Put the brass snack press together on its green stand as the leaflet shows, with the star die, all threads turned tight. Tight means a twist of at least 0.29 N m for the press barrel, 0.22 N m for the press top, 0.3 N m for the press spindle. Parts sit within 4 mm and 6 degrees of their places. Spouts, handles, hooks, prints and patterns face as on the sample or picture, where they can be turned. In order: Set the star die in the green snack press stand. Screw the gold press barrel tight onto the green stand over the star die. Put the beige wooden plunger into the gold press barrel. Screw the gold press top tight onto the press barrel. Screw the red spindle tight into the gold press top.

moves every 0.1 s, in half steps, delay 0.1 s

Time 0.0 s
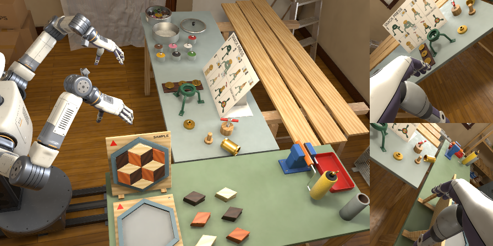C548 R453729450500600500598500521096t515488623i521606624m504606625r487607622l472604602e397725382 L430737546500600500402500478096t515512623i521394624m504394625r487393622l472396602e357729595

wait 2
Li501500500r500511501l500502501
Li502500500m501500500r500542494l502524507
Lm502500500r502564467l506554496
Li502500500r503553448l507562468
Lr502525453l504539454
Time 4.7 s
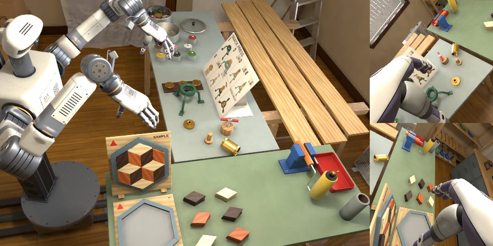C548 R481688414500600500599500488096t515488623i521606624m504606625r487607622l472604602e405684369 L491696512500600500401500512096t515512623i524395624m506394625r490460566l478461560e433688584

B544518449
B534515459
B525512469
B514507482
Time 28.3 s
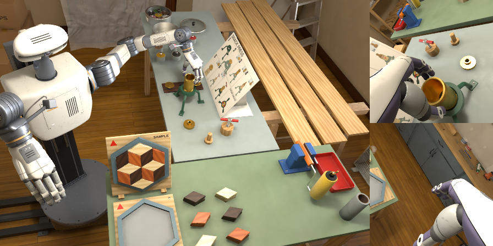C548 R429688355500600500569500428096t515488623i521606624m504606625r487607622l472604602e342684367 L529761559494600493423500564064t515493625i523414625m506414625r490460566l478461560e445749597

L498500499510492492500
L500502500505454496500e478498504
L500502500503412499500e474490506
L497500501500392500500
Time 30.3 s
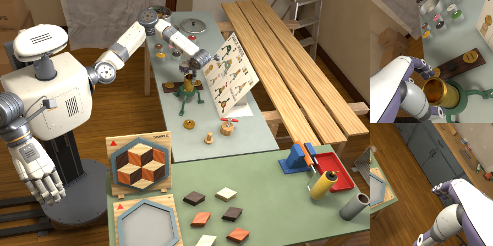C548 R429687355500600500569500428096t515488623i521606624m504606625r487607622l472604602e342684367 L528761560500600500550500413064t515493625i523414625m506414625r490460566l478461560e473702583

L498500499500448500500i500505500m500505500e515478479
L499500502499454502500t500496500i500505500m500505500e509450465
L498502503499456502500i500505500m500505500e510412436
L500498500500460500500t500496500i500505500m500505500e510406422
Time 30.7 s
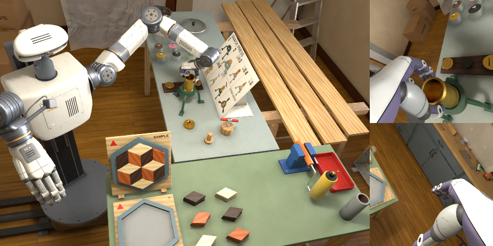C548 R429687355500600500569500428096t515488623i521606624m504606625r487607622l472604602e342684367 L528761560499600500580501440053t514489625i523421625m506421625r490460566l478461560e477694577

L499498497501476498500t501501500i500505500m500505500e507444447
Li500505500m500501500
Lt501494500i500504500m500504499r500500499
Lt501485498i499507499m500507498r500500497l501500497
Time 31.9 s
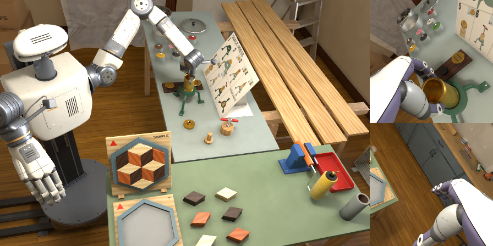C548 R429688355500600500569500428096t515488623i521606624m504606625r487607622l472604602e342684367 L528761560500600500503500400046t515486625i524425626m506425625r490459559l479460554e467674569

L502500497500616500500
L502500497500614500500
L502500497500612500500r500499499l500499499
L499498497500600500500
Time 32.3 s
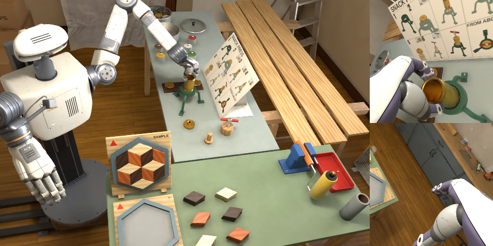C548 R429687355500600500569500428096t515488623i521606624m504606625r487607622l472604602e342684367 L529761560500600500427500431046t515486624i524425626m506425625r490459557l479460552e449674578

L499498497498588499500
L499500497498580499500r499499499l500499499
L499498497500576500500e462558542
L499498497500574500500e469604563
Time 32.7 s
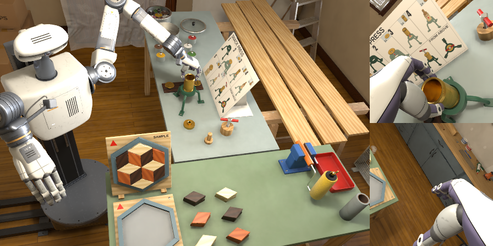C548 R429688355500600500569500428096t515488623i521606624m504606625r487607622l472604602e342684367 L529761560500600500401500489046t514486624i524425626m506424625r490458556l478459551e435679585

L499498497499572502500e480636569
L498500499499576502500
L498500499500580500500
L499498497502586501500
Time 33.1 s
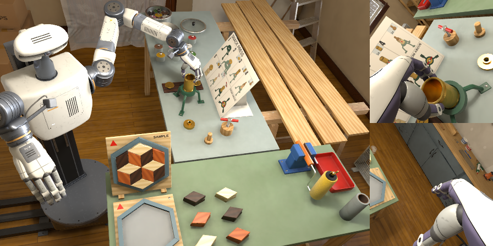C548 R429687355500600500569500428096t515488623i521606624m504606625r487607622l472604602e342684367 L529761559500600500409500541046t515486624i524425626m507425625r490457556l478458551e430703598

L498500499502598501500
L498500499500610500500
L497500498500616500500
L496498499502616501500
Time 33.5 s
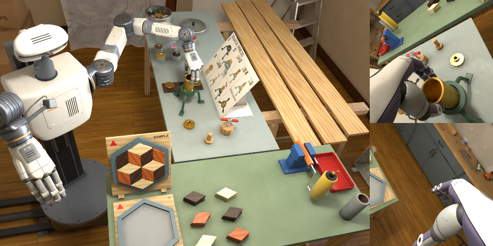C548 R429687355500600500569500428096t515488623i521606624m504606625r487607622l472604602e342684367 L529761559500600500459500591046t515487624i524425626m507425625r490457556l478458551e441720600

L497498501502616501500
L497500501500616500500t502486498i499507498m500507498
L497500501501616498500t500497500i500502500m500502500e590494460
L497498501503588499500t499501500i500498500m500498500
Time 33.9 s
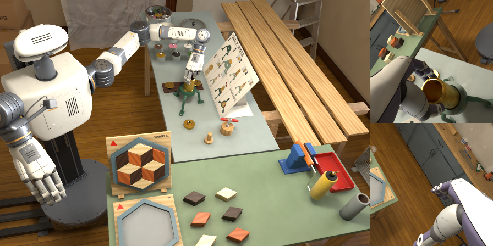C548 R429688355500600500569500428096t515488623i521606624m504606625r487607622l472604602e342684367 L528761559500600499541501591047t516487624i524425626m506425625r490457556l478458551e462724595

L499500502502504501500t499503500i500496500m500496500
L500500500502426501500t499506500i500491500m500492500r500500501l500500501
L499498502502390501500t499508500i499488500m500490500r500500503l500502504
L501498503500384500500t500504500i499492500r500501504l500501503
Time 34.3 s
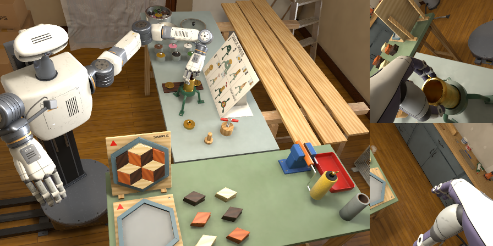C548 R429688355500600500569500428096t515488623i521606624m504606625r487607622l472604602e341683367 L529761559500600500533500594058t515492624i525419626m507419626r490458556l478458551e464723593

L501500503500382500500t500500499r500502507l501502505
L502502501500384500500t500498500i500501500m500499500r500501504l501500503e394458520
L502500501501384498500t500498500r500499504l500500503
L501498503501386498500r500500502l500500502
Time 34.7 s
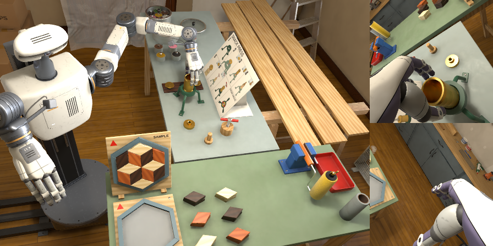C548 R429688355500600500569500428096t515488623i521606624m504606625r487607622l472604602e342684367 L529761559499600500452499588065t515494624i524413626m507413626r490459563l478460556e444717599

L499498502499400497500r500501503
L499500502499410497500l501500501
L500500500501418498500l501500501
L500498500501426498500
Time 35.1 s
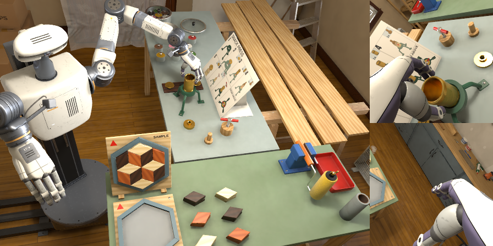C548 R428687355500600500569500428096t515488623i521606624m504606625r487607622l472604602e342684367 L529761560499600500406499535064t515493624i524414626m507413626r490460566l478460558e432698596

L499500497498432499500e520398436
L499500497498434499500l500501501e521442459
L500502500498428499500e522488489
L499500504500422500500e529526515
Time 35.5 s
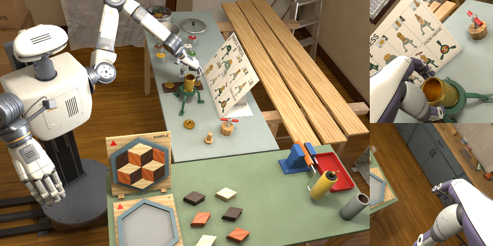C548 R429688355500600500569500428096t515488623i521606624m504606625r487607622l472604602e342684367 L529761559499600500401499485064t515493624i524414626m507413626r490460566l478461559e434677584

L501500503500418500500e543528515
L501500503500404500500
L500500500500392500500
L499500497500386500500
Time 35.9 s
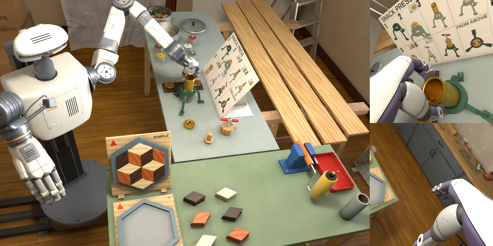C548 R429687355500600500569500428096t515488623i521606624m504606625r487607622l472604602e342684367 L528761560500600500430500429064t515493624i524414626m507413626r490460566l478461560e444680584

L497502498500384500500
L496502499501384503500
L496502499499384502500e584510458
L497502498499384502500e572504455
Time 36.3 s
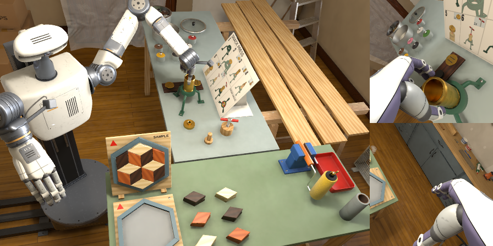C548 R429688355500600500569500428096t515488623i521606624m504606625r487607622l472604602e342684367 L528761560500600500505500400064t515493624i524414626m507413626r490460566l478461560e463680577

L498502496499384502500t500495500i500503500m500505500e562480433
L499500494499386502500e554468418
L502498494500398500500t500495500i500503500m500505500e543476430
L502498497500436500500t500496500i500504500m500505500
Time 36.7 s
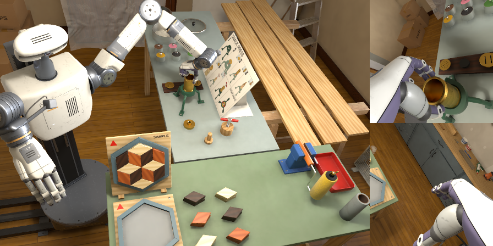C548 R429688355500600500569500428096t515488623i521606624m504606625r487607622l472604602e342684367 L528761559500600500578500437057t515489624i524416626m506418626r490460566l478461560e476677564

Lt500496500m500505500
Lt500496500i500504500m500506500
Lt500501500i500505500m500506500
Li500506500m500506500
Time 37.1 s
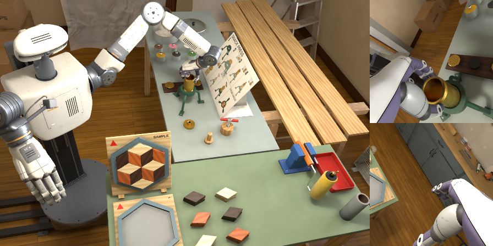C548 R429687355500600500569500428096t515488623i521606624m504606625r487607622l472604602e342684367 L528761559500600500588500452050t514487624i524420626m506423626r490460566l478461560e480676559

Li500506500m500500499
L500500500500528500500t501495500i500502499m500503499
L501502503500574500500t501486499i499505499m500506498r500500498l501499498
L501500503500604500500t501479497i499508498m500509498r500500497e459470506
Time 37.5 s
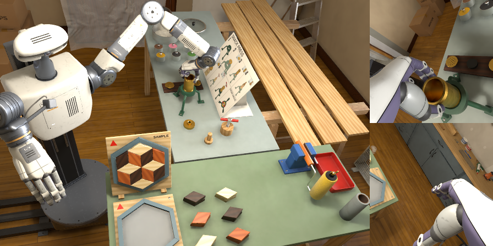C548 R429687355500600500569500428096t515488623i521606624m504606625r487607622l472604602e342684367 L528761559499600500580501440049t515488624i524423626m506425625r490460566l478461560e479676560

L501500503500614500500t501478496i499510498m500510497l501499497
L501500503500616500500i499512498m499511497r500500497e435492550
L502498504500614500500r500500497l501500498
L503500502498614499500l500500498
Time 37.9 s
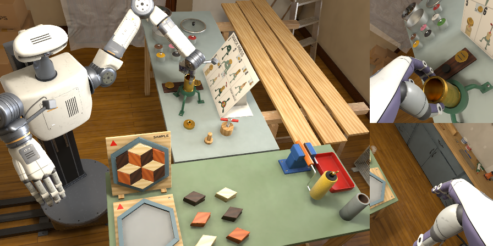C548 R429688355500600500569500428096t515488623i521606624m504606625r487607622l472604602e342684367 L528761560499600500510500401046t515485624i524423625m506425625r490460563l479460556e468671565

L503498502500614500500m500511497r500500497l500500498
L503498499500614500500
L503498499498612499500r500499497l500499498
L503498499498606499500e413522542
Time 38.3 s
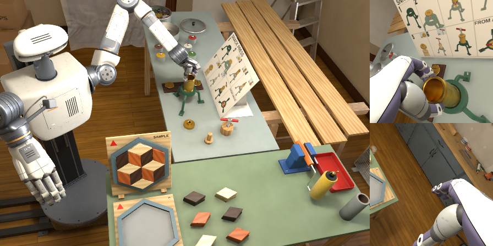C548 R429688355500600500569500428096t515488623i521606624m504606625r487607622l472604602e342684367 L528761560499600500433499425046t515486624i523424625m506426625r490460560l479460554e451672576

L501498498499590497500
L501498498500578500500t500479496r500499498l500499498
L501498498500574500500
L501498498498572499500e466576554
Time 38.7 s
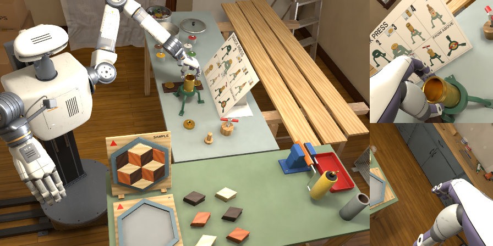C548 R429688355500600500569500428096t515488623i521606624m504606625r487607622l472604602e342684367 L529761560499600501402500481046t514486624i524424625m506426625r490459557l478459552e436677583

L501498498498568499500r500499499e471622575
L501498498499572502500e487650573
L501498498501576503500e507636551
L499498497500580500500
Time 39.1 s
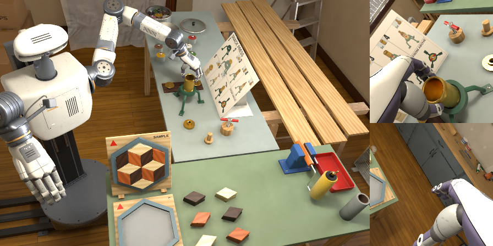C548 R429687355500600500569500428096t515488623i521606624m504606625r487607622l472604602e342684367 L529761560500600500405500532046t514486624i524424625m506426625r490458556l478458551e430699596

L499498497500588500500
L499498497502602501500
L499498497500614500500
L499498497500616500500
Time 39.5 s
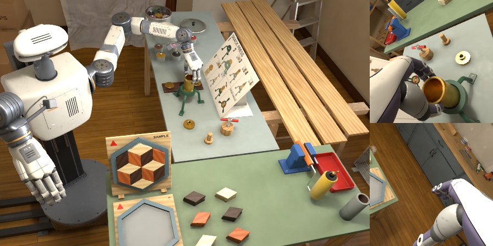C548 R429688355500600500569500428096t515488623i521606624m504606625r487607622l472604602e342684367 L529761559499600500446500584046t514486624i524424625m506426625r490458556l478458551e438719600

L498498496501616498500
L498498496501614498500e600498467
L497498498502616501500
L497498498502616501500e587486458
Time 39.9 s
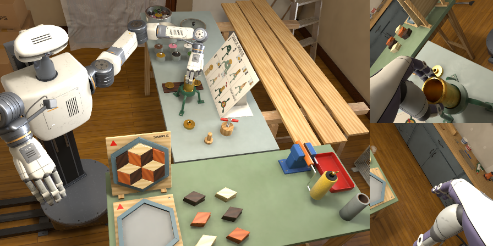C548 R429688355500600500569500428096t515488623i521606624m504606625r487607622l472604602e342684367 L529761559500600499527501596046t514486624i524424625m506426625r490458556l478458551e458724596

L497498498503602499500t500489499i500505499m500505499e570472461
L497498501503574499500t499500500i499500500m499500500e541466472
L497498501503556499500t499502500i500498500m500498500e529458476
L497500501502548501500t499504500i500496500m500496500e520448477
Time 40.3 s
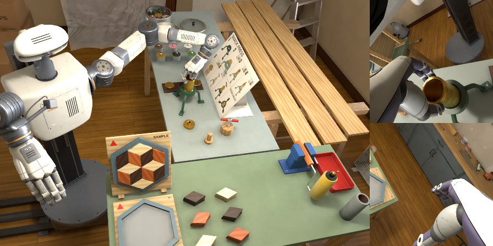C548 R429688355500600500569500428096t515488623i521606624m504606625r487607622l472604602e342684367 L529761559500600499580500560048t515487624i523423625m505425626r490458556l478458551e473720588

L497502501502544501500t500508500i500491500m501488500r500501502l500501501e516446477
L500502500502500501500t500508500r500503503l500500503e498442484
L503500499503438499500t500503500m500493500r500501506l500501504e471450504
L503498502501398498500t500499500r500501504
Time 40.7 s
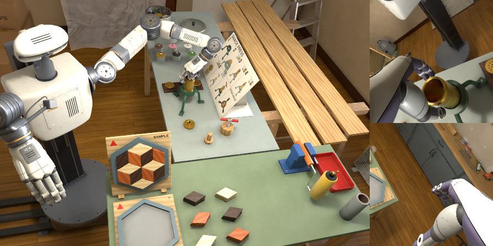C548 R429688355500600500569500428096t515488623i521606624m504606625r487607622l472604602e342684367 L528762558499600500586500550066t514495624i523414626m506414626r490460558l478459553e475708584

L502498504498384499500r500500503l501502505
L501498506498382499500r500500502l501502503e414490541
L501500503500382500500r500500502l501501503e401516549
L501500503498384499500r500500502l500500502e397518544
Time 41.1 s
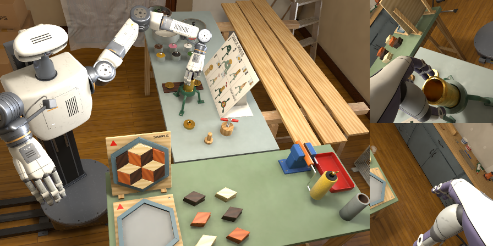C548 R429688355500600500569500428096t515488623i521606624m504606625r487607622l472604602e342684367 L529761559500600501523499597065t515493624i523413625m506414626r490460563l479461558e462702590

L501500503498384499500r500500502e398500529
L499500504498384499500r500500502l500500501e403480514
L499500502498386499500
L500500500499402497500r500500501
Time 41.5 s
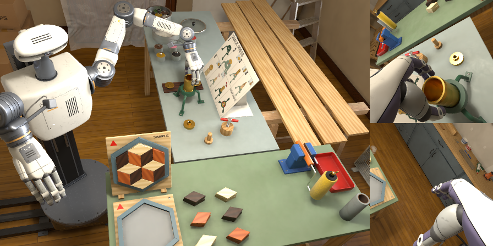C548 R429688355500600500569500428096t515488623i521606624m504606625r487607622l472604602e342684367 L529761560499600501442499582065t515493624i523413625m506414626r490460565l478461559e442702596

L498500499499426497500
L500500500498440499500
L501500503500444500500e504414445
L499502502500446500500e501444462
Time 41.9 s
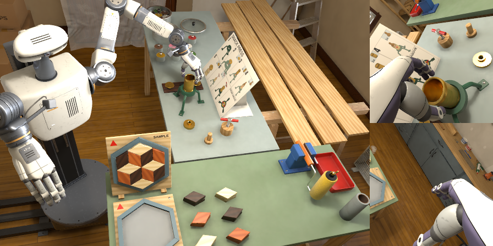C548 R429688355500600500569500428096t515488623i521606624m504606625r487607622l472604602e342684367 L529761560500600500408500540065t515493624i523413625m506414626r490460566l478461559e434684588

L498500499500452500500e494486491
L497500501500454500500e492506504
L498500503500454500500e500500500
L501500503500456500500e507490493
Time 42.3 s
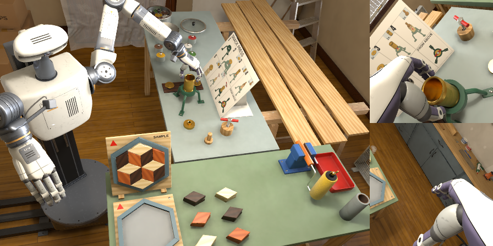C548 R429688355500600500569500428096t515488623i521606624m504606625r487607622l472604602e342684367 L529761560499600500400499506065t515493624i523413625m506414626r490460566l478461559e434678584

L500500500500448500500e513494495
L499500497500434500500e520518509
L500500500500424500500e534522511
L501500503500412500500
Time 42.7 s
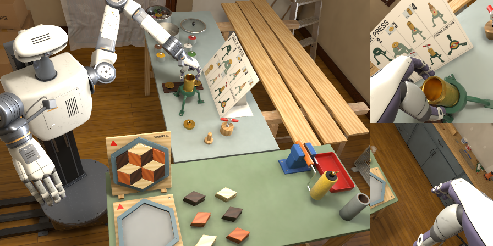C548 R429688355500600500569500428096t515488623i521606624m504606625r487607622l472604602e342684367 L528761560499600500406499465065t515493624i523413625m506414626r490460566l478461559e436678584

L499500502500398500500e582490476
L499502497500388500500e596514483
L498502496500386500500t500499500i500501500m501501500
L497502498500384500500t500495500i500504500m501505500
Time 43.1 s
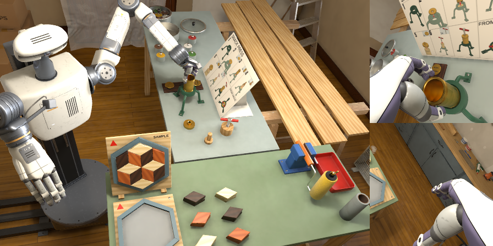C548 R429688355500600500569500428096t515488623i521606624m504606625r487607622l472604602e342684367 L528761560500600500455500411065t515493624i523413625m506414626r490460566l478461559e451679582

L497502498501384503500
L498502496501412503500t500495500i500505500m500505500
L499502497499458502500t500496500i500505500m500506500
Lt500496500i500505500
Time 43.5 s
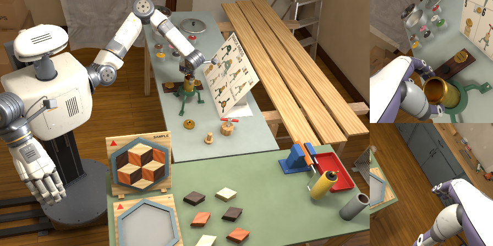C548 R429688355500600500569500428096t515488623i521606624m504606625r487607622l472604602e342684367 L528761560500600501523501403055t515488624i523418625m507419626r490460566l478461559e468683576

Lt500496500i500505500m500506500
Lt500501500i500505500m500506500
Li501500500m500506500
L500502500500530500500t500494500i500502500m500502499
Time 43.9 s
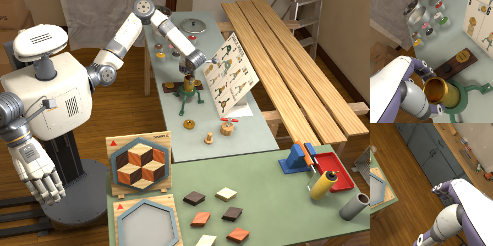C548 R429688355500600500569500428096t515488623i521606624m504606625r487607622l472604602e342684367 L528761560500600500524500403049t515488624i523423626m507425626r490460566l478461559e469684576

L502500501500574500500t501485498i500505499m500505498r500499498l501500498
L502498501500604500500t501478497i499510499m500508497r500500497
L502500501500614500500t501479496i499510498m500509497l501500497
L503500502500616500500t501478496i499512498m500511497r500500497
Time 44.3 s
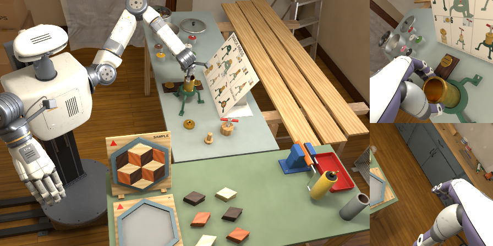C548 R429688355500600500569500428096t515488623i521606624m504606625r487607622l472604602e342684367 L528761560499600500470500405047t515486624i524423626m506425625r490460564l479461558e460681579

L503498502500614500500r500500497l501500497
L503498499498606499500
L503498499498598499500r500500497l500500498
L501498498500590500500l500500498
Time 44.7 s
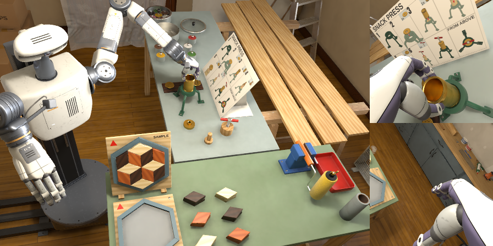C548 R429688355500600500569500428096t515488623i521606624m504606625r487607622l472604602e342684367 L528762560499600500411499455046t515486624i524423625m506425625r491460561l480461555e440683587

L501498498501582498500
L501498498499578497500r499499498l500499498e469580542
L501498498498574499500e482628555
L501498498500580500500e502652550
